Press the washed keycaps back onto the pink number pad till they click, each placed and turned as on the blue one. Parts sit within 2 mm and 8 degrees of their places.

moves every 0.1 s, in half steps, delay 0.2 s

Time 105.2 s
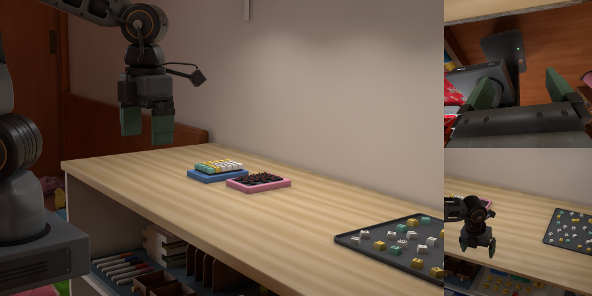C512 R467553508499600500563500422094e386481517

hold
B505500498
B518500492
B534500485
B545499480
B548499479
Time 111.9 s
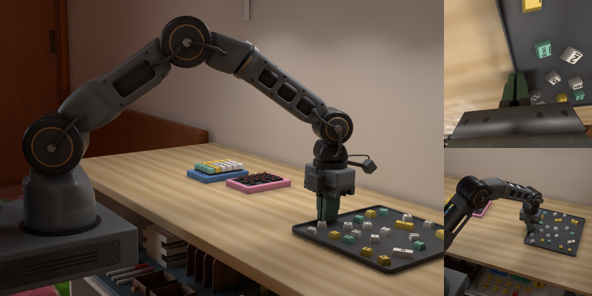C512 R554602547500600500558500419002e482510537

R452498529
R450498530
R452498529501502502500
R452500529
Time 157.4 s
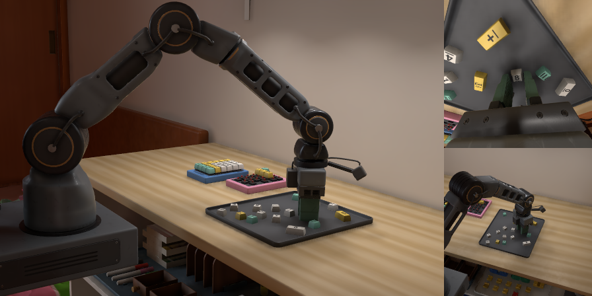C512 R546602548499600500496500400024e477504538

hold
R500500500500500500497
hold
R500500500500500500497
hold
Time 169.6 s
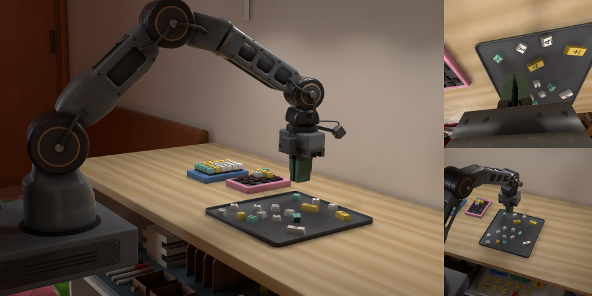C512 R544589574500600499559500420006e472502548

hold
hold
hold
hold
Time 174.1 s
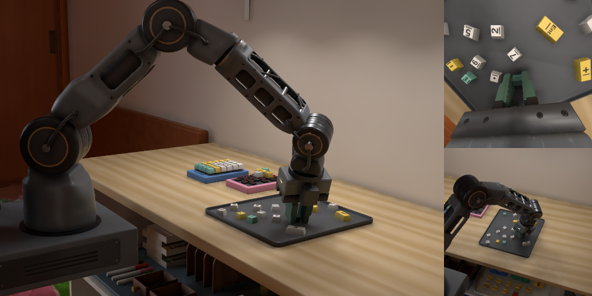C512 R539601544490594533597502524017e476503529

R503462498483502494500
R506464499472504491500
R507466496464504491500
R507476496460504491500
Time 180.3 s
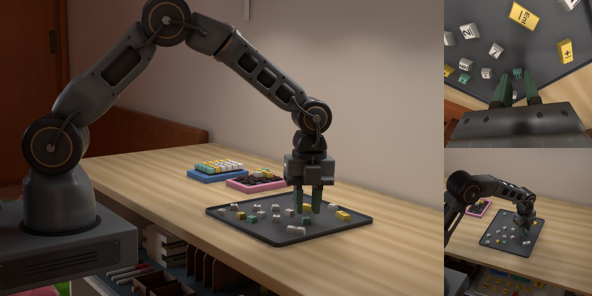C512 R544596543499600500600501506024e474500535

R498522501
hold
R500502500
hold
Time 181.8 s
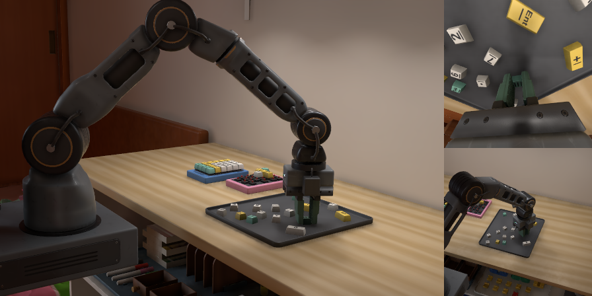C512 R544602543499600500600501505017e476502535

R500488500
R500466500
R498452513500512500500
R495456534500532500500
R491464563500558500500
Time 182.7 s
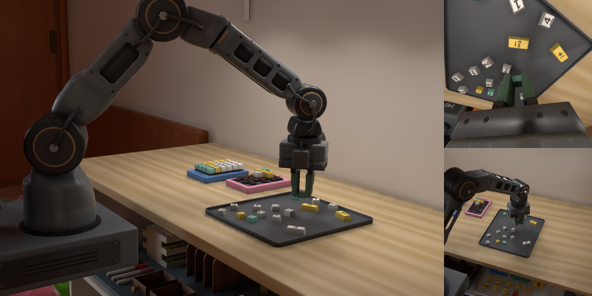C512 R542590556500600500593500464017e470498540

R483500608500606500500
R485500607500606500500
R483502608502606499500
R483500608502604499500
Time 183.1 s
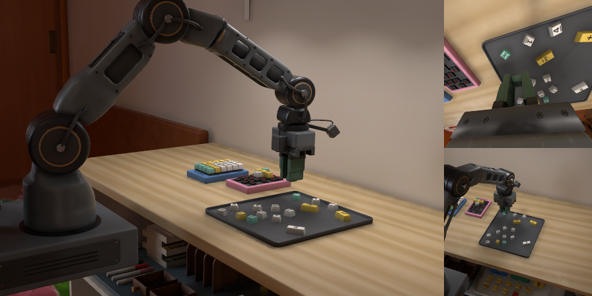C512 R539588580500600500541500409017e469500550

R483500608501604502500
R485502603501600502500
R487504592500590500500
R489510572502572499500
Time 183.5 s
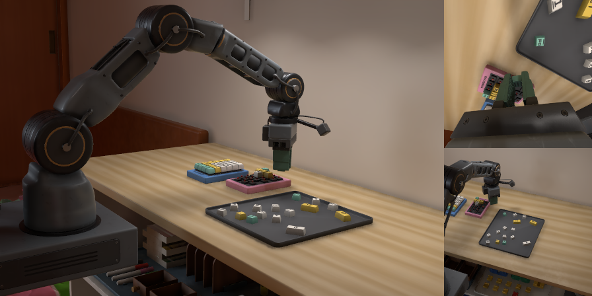C512 R536588603500600499465499406017e470506561

R492522549502548499500
R495522526500528500500
R498512513501512502500
R501502502
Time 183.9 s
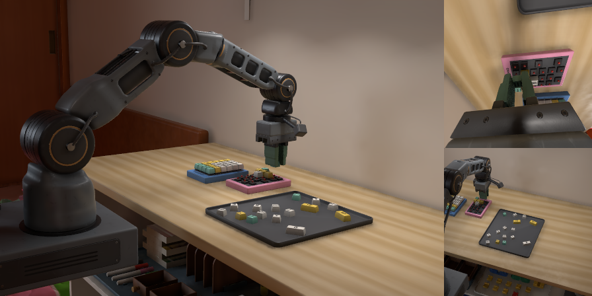C512 R533591619500600499422499438017e471513570

R501500497502500499500
hold
hold
R500506500
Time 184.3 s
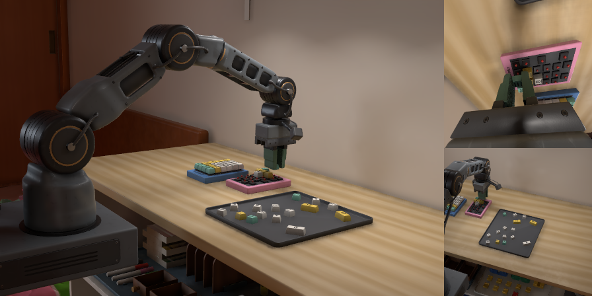C512 R533593621499600500418499442017e472514570

R500512500
R500514500
R500510500
hold
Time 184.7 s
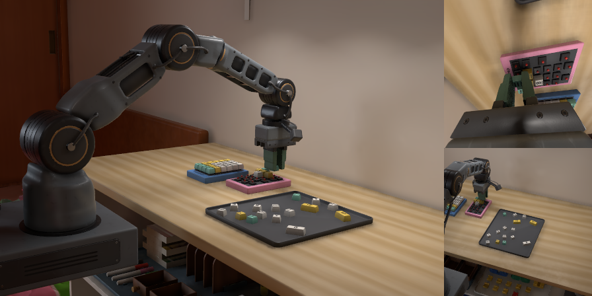C512 R533594621500600500418500442017e472514571

hold
hold
R500500500500500500507
hold
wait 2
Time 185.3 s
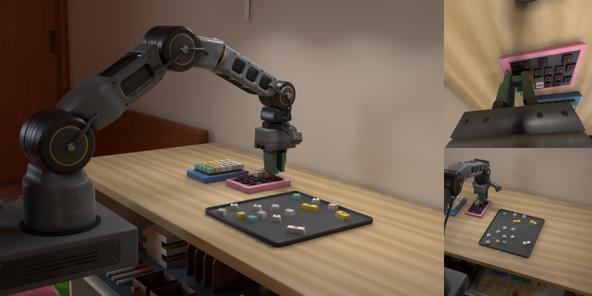C512 R533595621500600500418499442017e472515571

hold
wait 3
R500496500500500500476
R500492500
hold
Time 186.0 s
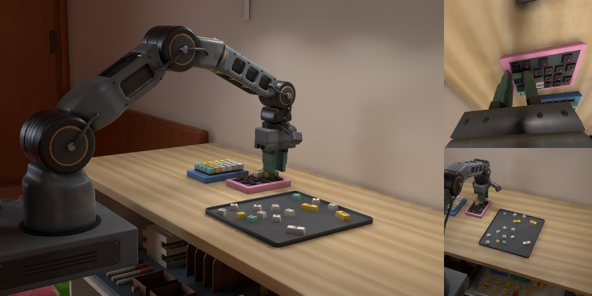C512 R533595621500600500418499442024e472515571

R500502500
R500512500
R499520498
R499524498
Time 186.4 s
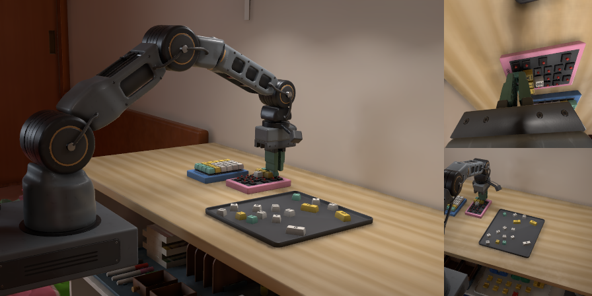C512 R533595621500600500418500442003e472515571

R500530500
hold
hold
R500516500
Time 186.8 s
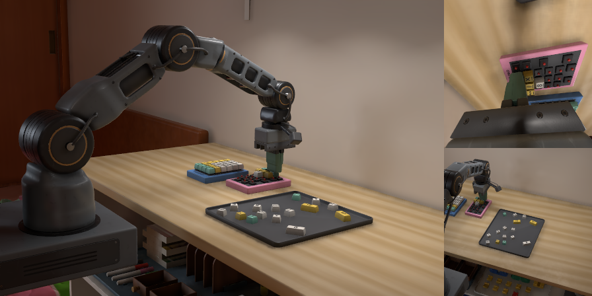C512 R533595621500600500418501442000e472515571

R499504498
R500502500
R500502500
hold
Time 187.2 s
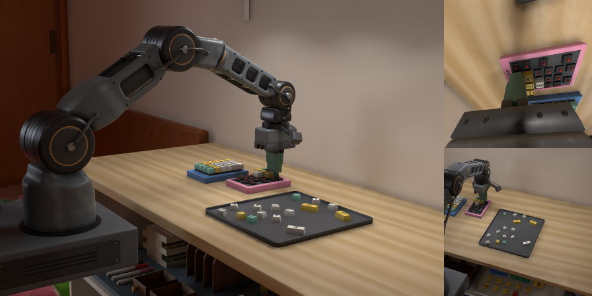C512 R533595621500600500418500442000e472515571

hold
R500478500500500500524
R498458497500496500500
R496462481500478500500
R493482462500456500500
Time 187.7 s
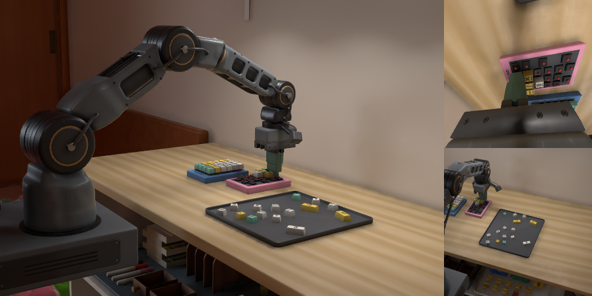C512 R533594621499600500418499442000e472514571

R490496441500430500500
R487498424499408498500
R486498415499398498500
R483500414500396500500
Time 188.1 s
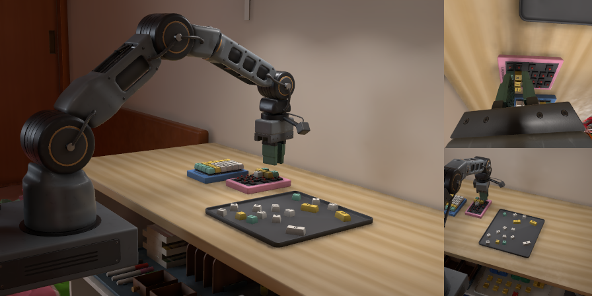C512 R531589613500600500441500420022e469507566

R485500416498398501500
R483500414497396499500
R485500416499396498500
R485500416500398500500
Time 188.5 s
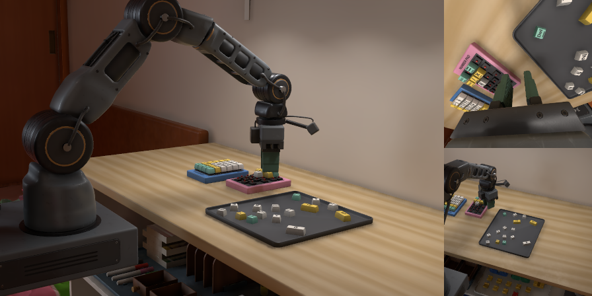C512 R528588595500600500513500401024e464498556

R485500416498398501500
R485500416498396501500
R485500416497396499500
R485500413497396499500
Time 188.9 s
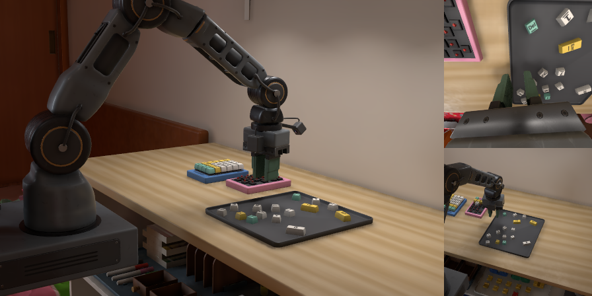C512 R524588576500600501579500439024e459492547

R486502415498396501500
R486506418498398501500
R485518425500408500500
R489530434500420500500
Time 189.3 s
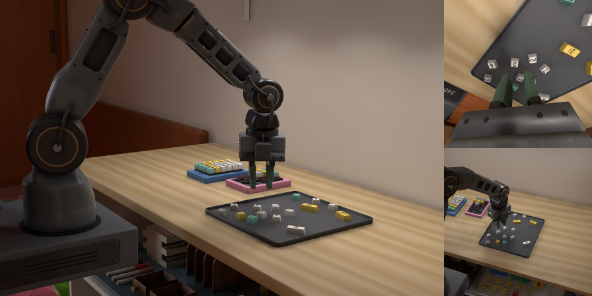C512 R521589558500600500599500512024e455488539

R492536451497440499500
R493530469497460499500
R496516486498480501500
R500506496500494500500
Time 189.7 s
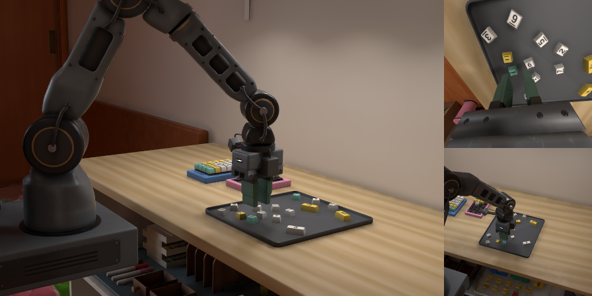C512 R518594544499600500576500565024e455488535

hold
hold
R502512499
R502524499
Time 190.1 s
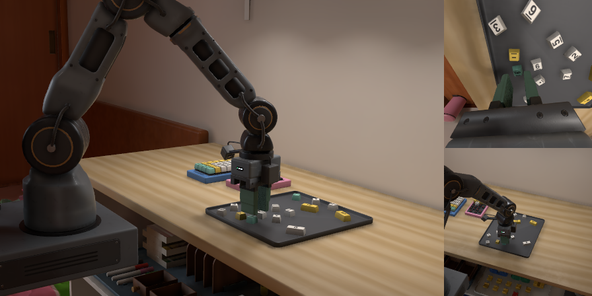C512 R517596542499600500570501572024e456488534

R500526500
R500520500
R500512500
hold
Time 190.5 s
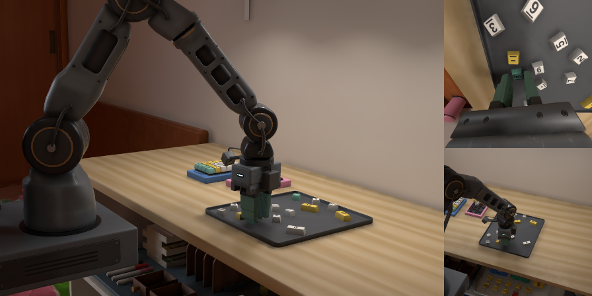C512 R517600542499600500570501572024e459490534

hold
hold
R500500500500500500497
hold
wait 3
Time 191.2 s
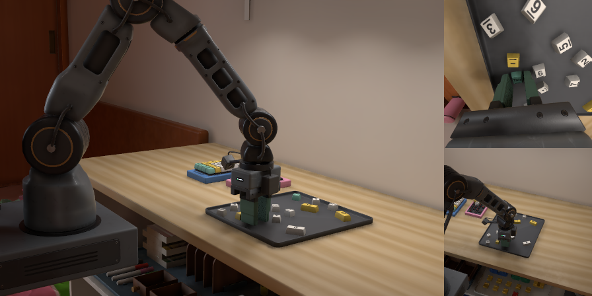C512 R517602542499600500570501572024e460490534

R500500500500500500497
hold
R500500500500500500497
hold
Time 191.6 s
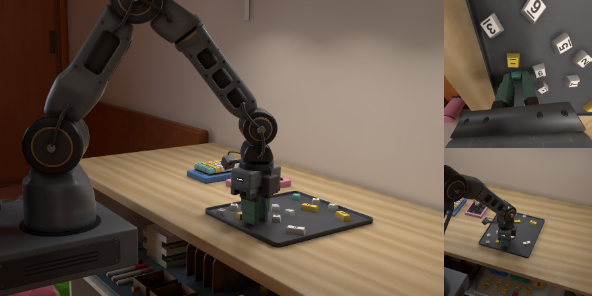C512 R517602542499600500570501572018e460490534

R500500500500500500497
R500488500
R500466500
R501454513500508500500
R504456537500522500500
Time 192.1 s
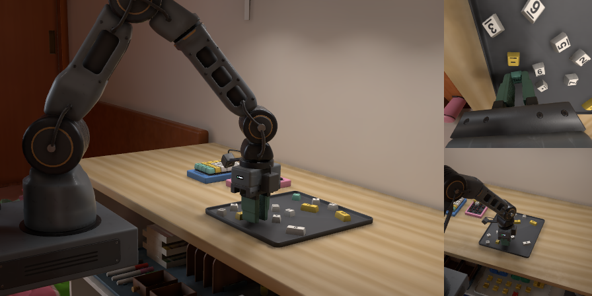C512 R517600542499600500570501572017e459490534

R508462568500540500500
R513466595500558500500
R515476610500568500500
R513490616500570500500
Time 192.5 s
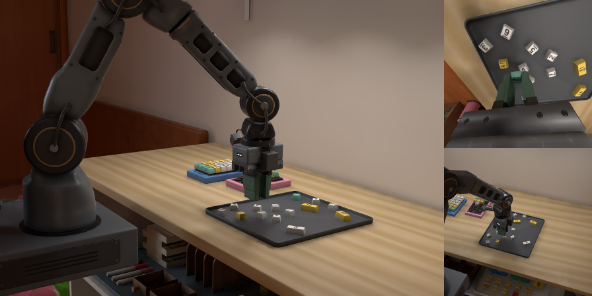C512 R519591552500600500584501554017e454488536

R513498616502570499500
R515502615502572499500
R515502615503572501500
R513502616503572501500
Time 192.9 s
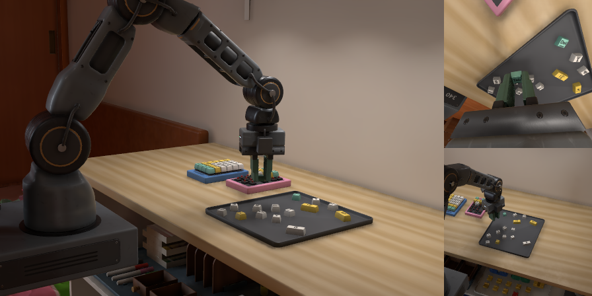C512 R522588577500600499600500505017e457491546

R513500616500570500500
R515500615500570500500
R514502608503568501500
R512506593503560501500
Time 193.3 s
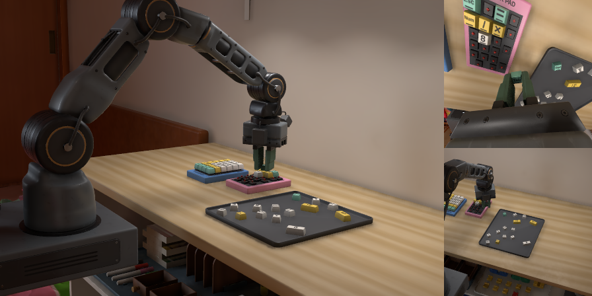C512 R525588602500600499588500453017e463498558

R510514575500548500500
R507524554500532500500
R504522530502518499500
R502510511502508499500
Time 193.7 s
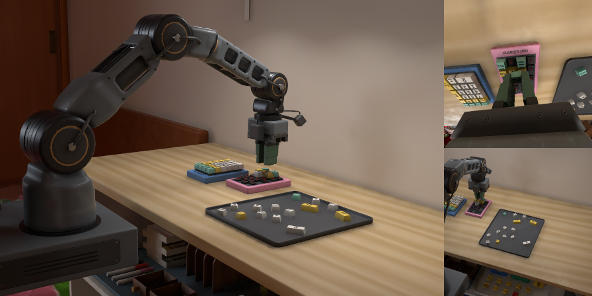C512 R528591621499600499562500422017e468509569

hold
hold
hold
hold
R502508499
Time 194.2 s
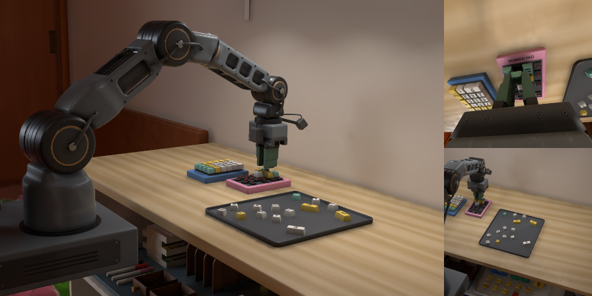C512 R528593624500600500558500418017e469512571

R503514501
R500512500
R500508500
hold
hold
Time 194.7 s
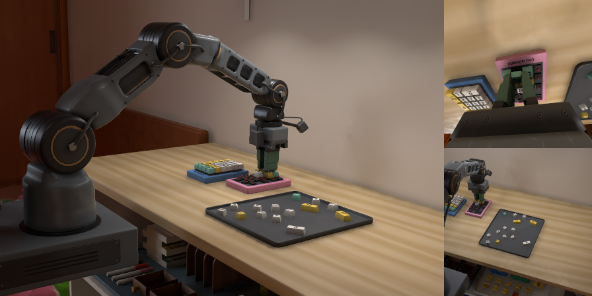C512 R529595624500600500558500418017e470513572

hold
R500500500500500500507
hold
hold
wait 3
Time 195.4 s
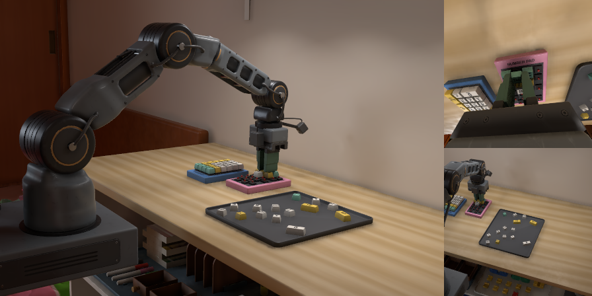C512 R529595624500600500558500418017e470513572

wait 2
R500496500500500500476
R500492500
R508494505
R512502509
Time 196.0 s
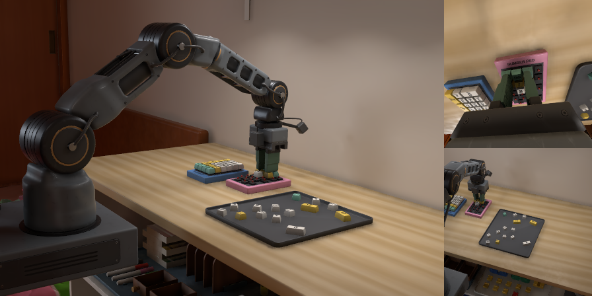C512 R529595624500600500558500418024e470513572

R509514507
R501520502
R500524500
R498530504
